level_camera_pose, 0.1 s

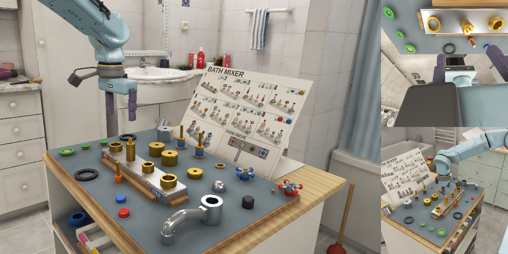R -198 203 757, 0 100 -1, 80 0 -60, 72. Base. Camera 1179, 1 30 95, 100 -4 0
R451551439500600499580500440072 B500500500

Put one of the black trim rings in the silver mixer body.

R449557451500600500582500443072
